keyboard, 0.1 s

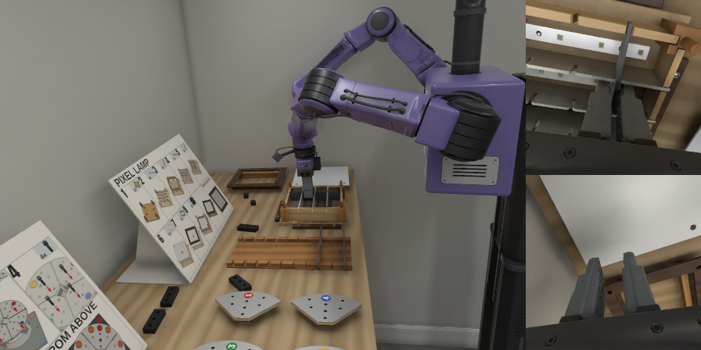R 128 401 1441, 0 100 0, -33 0 -94, 23. L 106 482 1178, 4 100 -1, 17 0 98, 12. Base. Camera 531, -3 33 94, 100 8 0

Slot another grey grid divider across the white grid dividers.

L> a1 r14 s4 e2
